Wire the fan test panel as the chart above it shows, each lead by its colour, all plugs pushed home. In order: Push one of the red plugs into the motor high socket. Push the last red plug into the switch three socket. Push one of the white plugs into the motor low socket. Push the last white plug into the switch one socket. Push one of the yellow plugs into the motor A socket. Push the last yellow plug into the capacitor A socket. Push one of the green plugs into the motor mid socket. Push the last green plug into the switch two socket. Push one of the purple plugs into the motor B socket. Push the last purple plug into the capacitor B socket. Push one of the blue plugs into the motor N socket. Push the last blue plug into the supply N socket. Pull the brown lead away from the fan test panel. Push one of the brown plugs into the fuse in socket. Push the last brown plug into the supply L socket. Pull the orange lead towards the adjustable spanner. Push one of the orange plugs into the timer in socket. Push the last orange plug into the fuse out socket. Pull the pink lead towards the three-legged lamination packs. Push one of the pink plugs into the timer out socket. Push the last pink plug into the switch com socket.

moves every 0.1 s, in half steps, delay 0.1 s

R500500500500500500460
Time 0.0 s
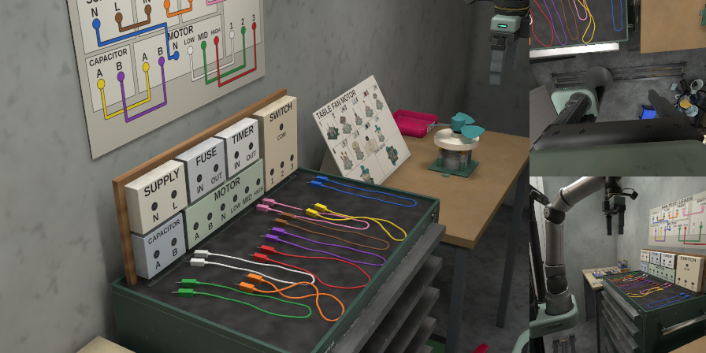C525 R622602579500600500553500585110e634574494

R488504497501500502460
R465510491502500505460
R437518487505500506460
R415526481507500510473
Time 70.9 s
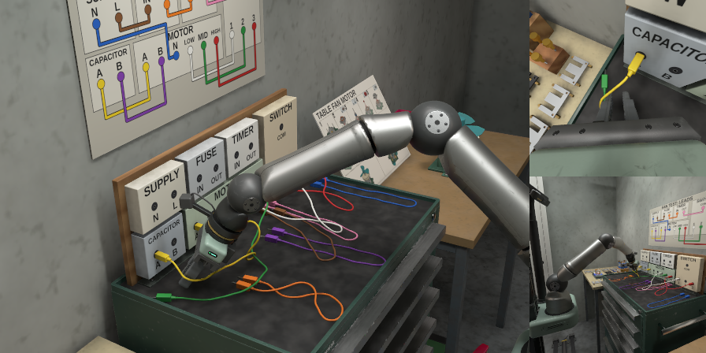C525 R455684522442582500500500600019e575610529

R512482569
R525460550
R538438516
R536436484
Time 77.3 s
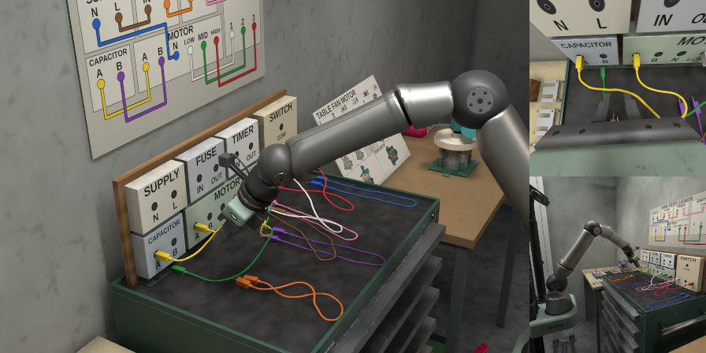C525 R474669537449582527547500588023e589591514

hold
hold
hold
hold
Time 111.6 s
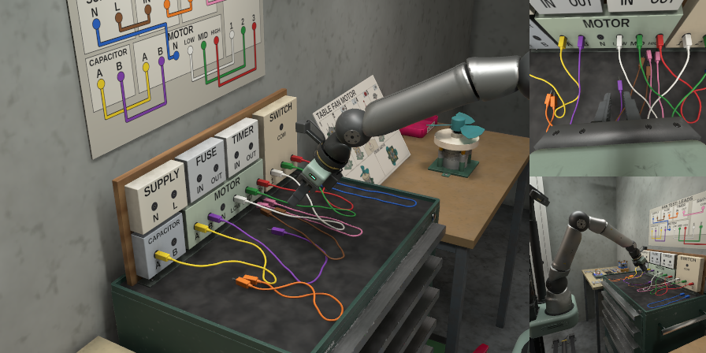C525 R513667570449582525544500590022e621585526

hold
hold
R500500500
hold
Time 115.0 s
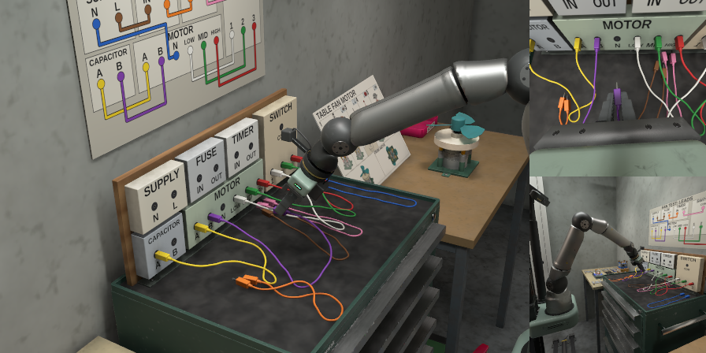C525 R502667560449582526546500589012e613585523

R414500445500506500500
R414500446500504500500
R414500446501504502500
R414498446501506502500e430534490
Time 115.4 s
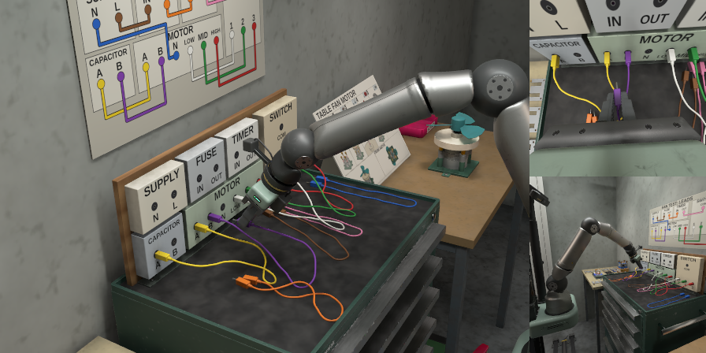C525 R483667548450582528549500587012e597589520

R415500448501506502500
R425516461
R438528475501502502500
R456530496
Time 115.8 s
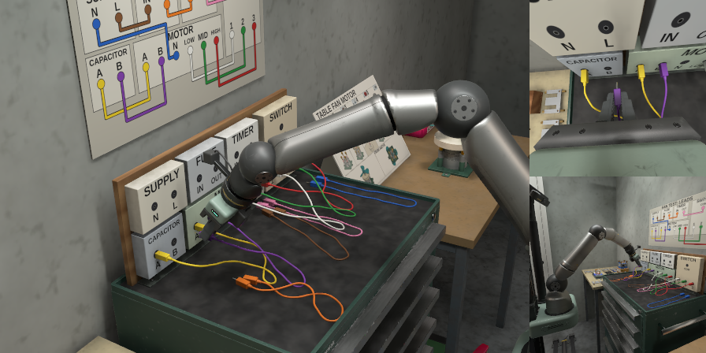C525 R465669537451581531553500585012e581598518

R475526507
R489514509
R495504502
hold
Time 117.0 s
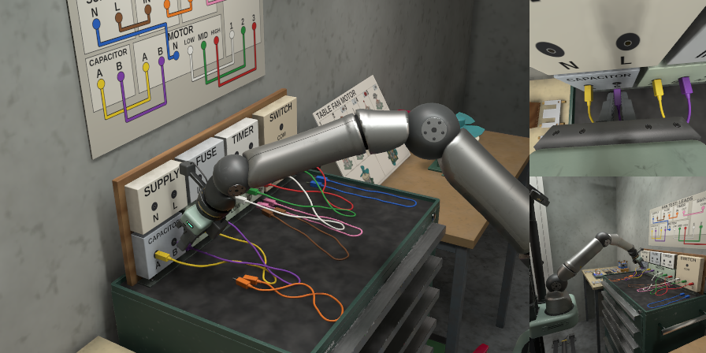C525 R454674540451581531553500585012e571607519

R473500514504500505500
R472500517
R477500513
hold
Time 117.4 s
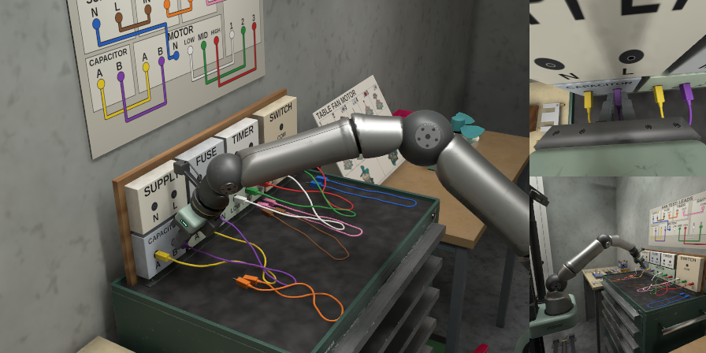C525 R451674541452582532554499584012e568610519

R477500513
hold
R479500512
R489500505501500506500
R498502501500500504510
R499502498
R501500497501500502500
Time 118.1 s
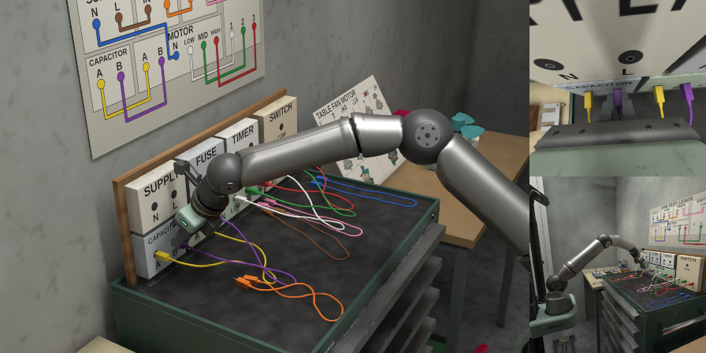C525 R451674541451581531554500584022e569609519

hold
R503496501
R510482498
R521466497e522480505
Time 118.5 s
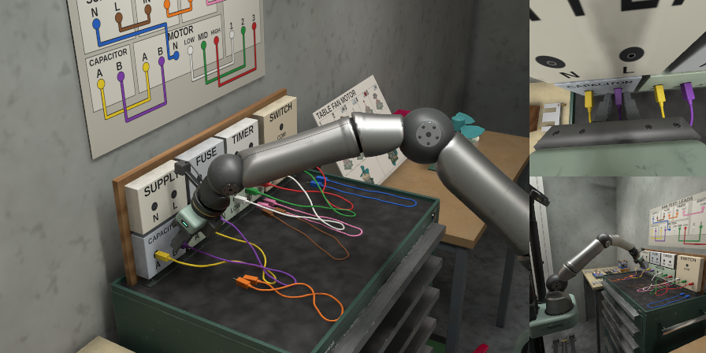C525 R452674541451581532554500584022e569609519

R539460513500496500500
R555466539500494500500
R564478559499492498500
R563490572499492498500
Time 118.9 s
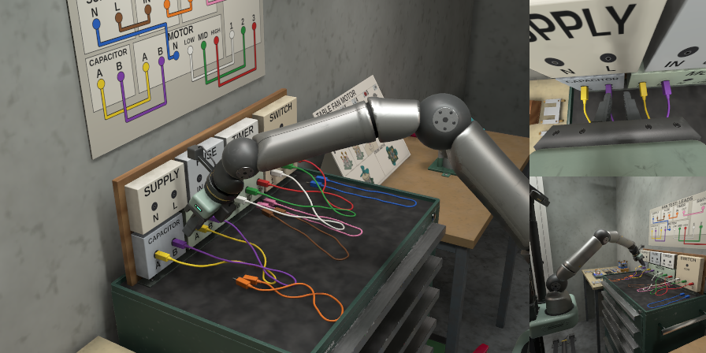C525 R460666544450581531552500586022e578602521

R563498577498492501500
R564496574500492500500
R565496576499492498500e559494544
R565498576499490498500e561500547
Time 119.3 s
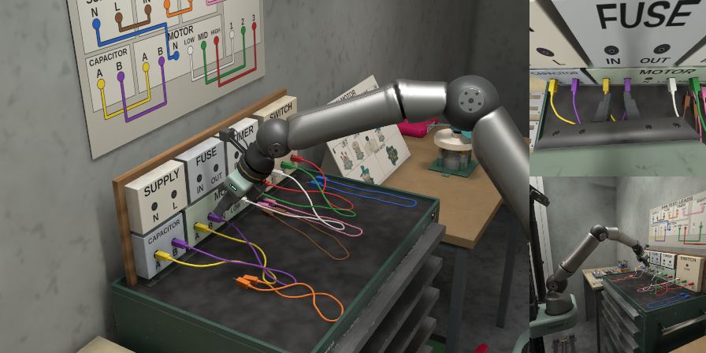C525 R474665561448581527546500589022e592597529

R564500579500490500500e559502544
R562498575500492500500e557504540
R563496577500492500500
R565496576499492498500
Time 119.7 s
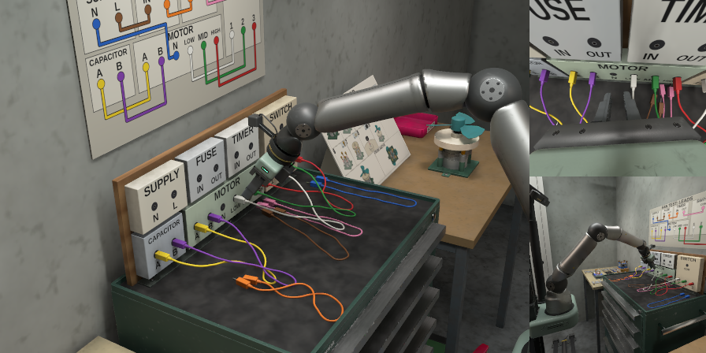C525 R489664578447581524540499592022e605597539

R564498574499492498500
R562498575500492500500
R565496576500492500500e554528542
R565496576500492500500e551532541
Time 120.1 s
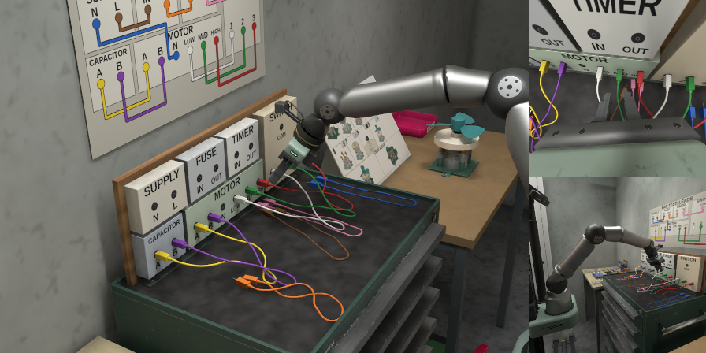C525 R503663595446582520534500594022e617601547

R566498578500492500500
R562498575500490500500
R563498577499490498500
R565498576499492498500
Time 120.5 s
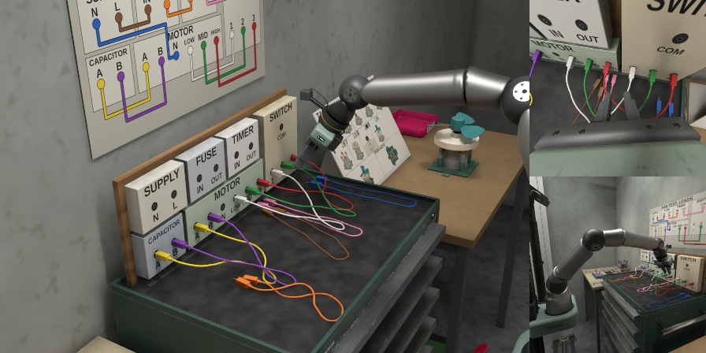C525 R518663612444582516527499596022e628608555

R565498576500492500500
R562496573500492500500
R557498569500494500500e514540527
R551498560500494500500
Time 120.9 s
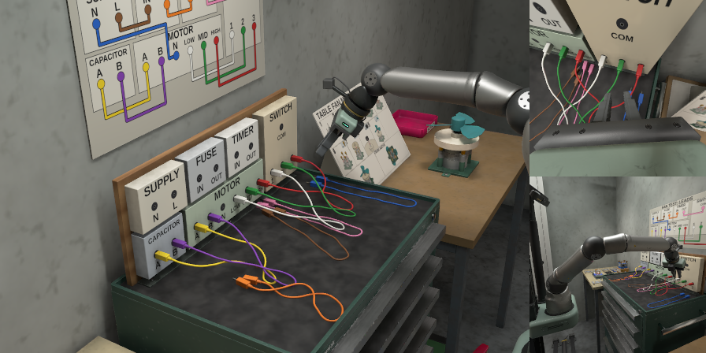C525 R533662629444582512520500598022e633616561

R539498548500494500500
R526500532
R514500516
hold
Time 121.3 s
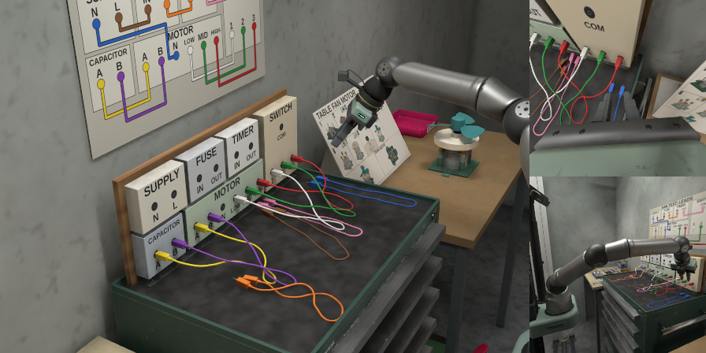C525 R542661639443582509516500599022e634623565

R500500500
hold
hold
R498502495500504500500
R495506489500512500500
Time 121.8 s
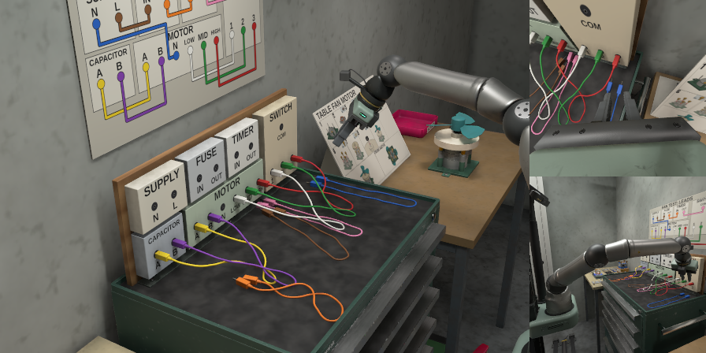C525 R542661640443582510517500599022e634623566

R494510481500520500500
R492512473500524500500
R490514469500528500500
R491516471500528500500
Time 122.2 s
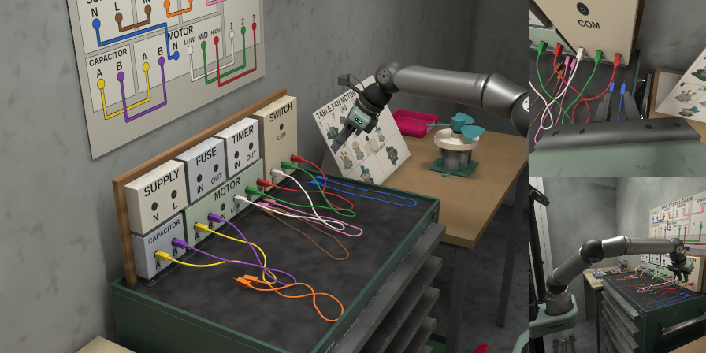C525 R541664636445582517530500595022e637616562

R492516473500524500500
R494512476500522500500
R494508483500516500500
R495506489500510500500
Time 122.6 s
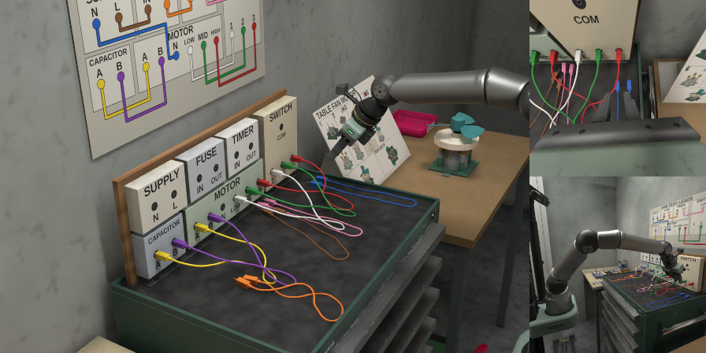C525 R539667630450582528548500588022e636607555

R498504495500506500500
hold
hold
hold
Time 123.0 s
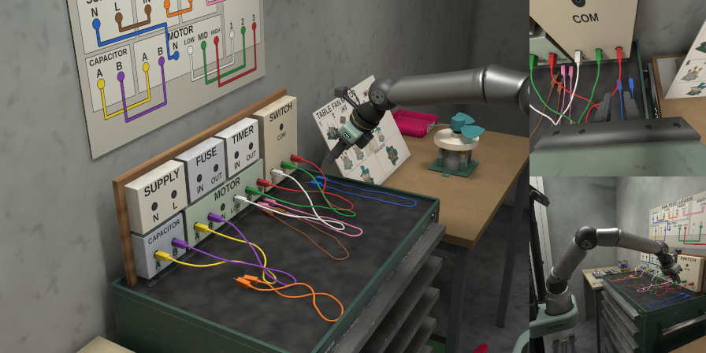C525 R538668628451582531553500585022e635605552

R507512515500496500497e508520518
R511526530500494500497
R507546530
R495558518500498500500
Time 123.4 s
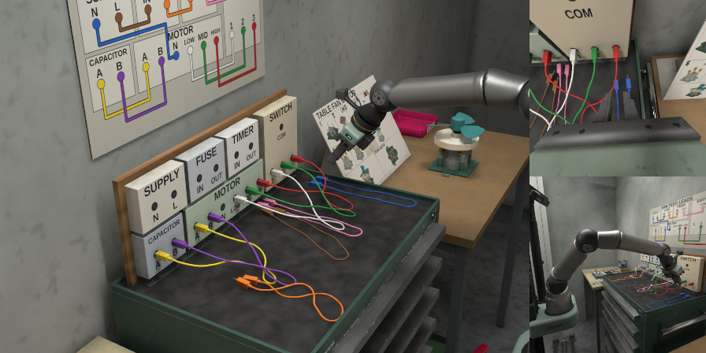C525 R540671632450582529551500586019e636608556

R487558510
R484548507
R477528502
R470512502
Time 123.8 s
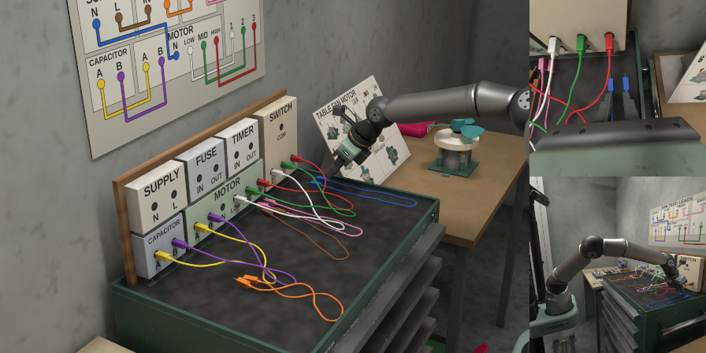C525 R537683634450582529550500587019e634614560

R467506500
R469510499
R479518503
R486522504
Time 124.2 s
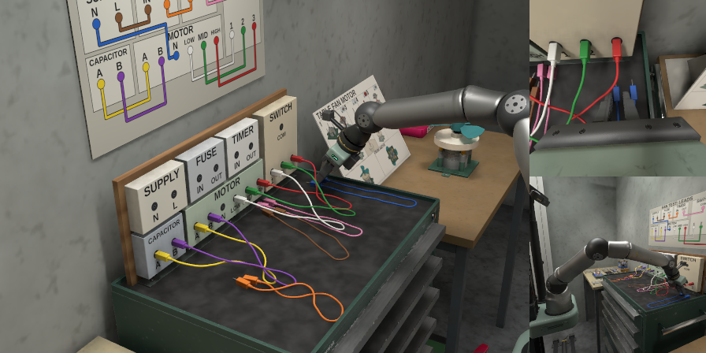C525 R531685635450582529550500587019e628617562

R495516502
R497508499
hold
hold
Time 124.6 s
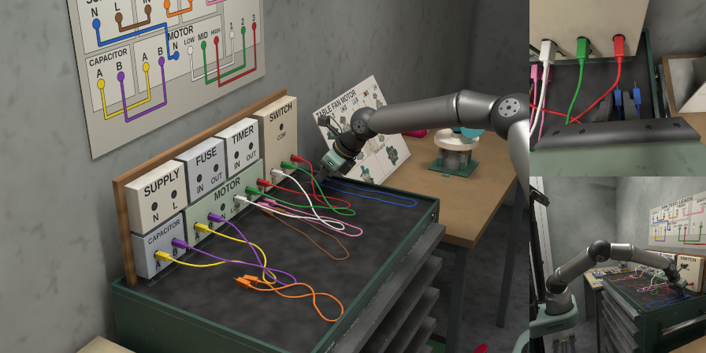C525 R529689635450582529550500587019e626618563

R500500500500500500481
hold
hold
hold
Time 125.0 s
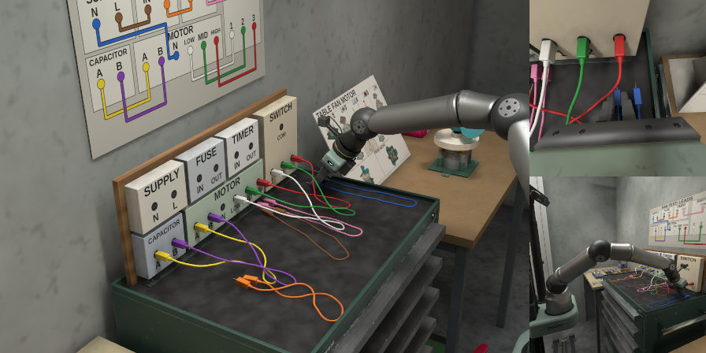C525 R529689635450582529550500587012e626618563

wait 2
R514488507
R526476510
R531458506e529488496
R525442497
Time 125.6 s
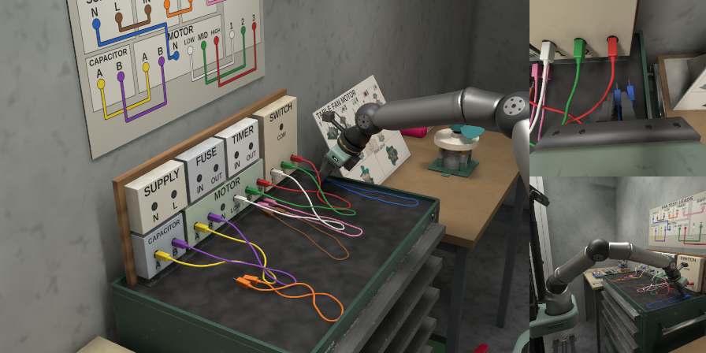C525 R533685636450582529550500587012e628618562

R511424486
R491420471
R463446447
R441478428500502500500
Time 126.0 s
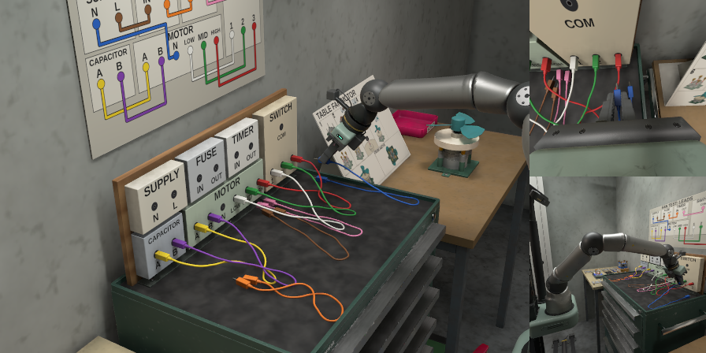C525 R533669632450582529550500587012e631611558

R433496419
R434498416e464472470
R436498417500502500500
R436500417
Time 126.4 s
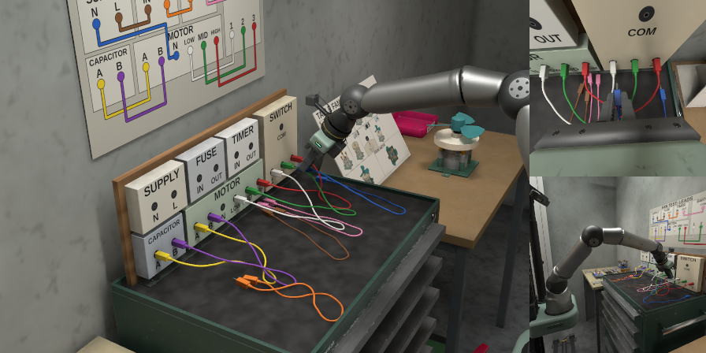C525 R518668613451582530551500586012e624603550

R437498414
R439498413
R439498413500502500500e459482463
R439500413
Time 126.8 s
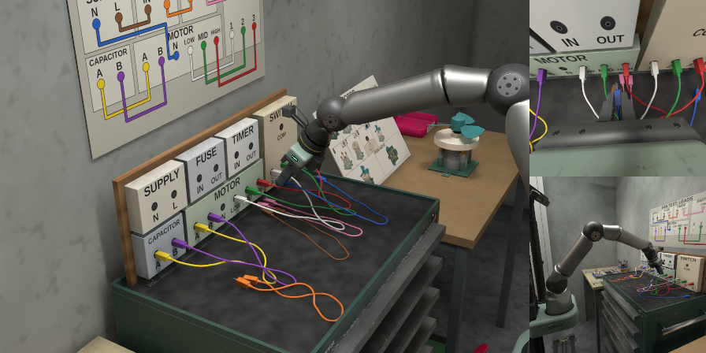C525 R504667594451582530552500586012e614597542

R438500416501502502500
R436500421
R435512439
R439526462
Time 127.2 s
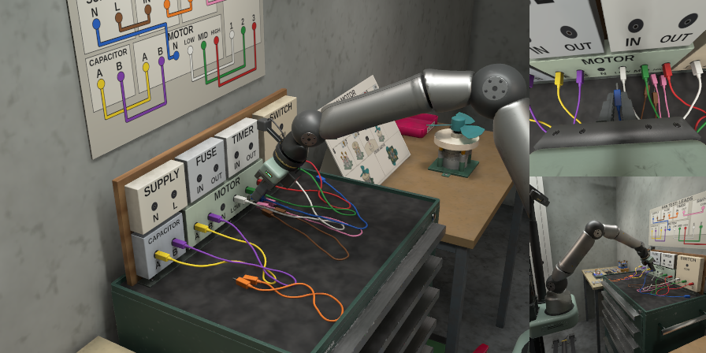C525 R490667576450581531553500585012e603594533

R455530487
R473526503
R488516508
R494506505
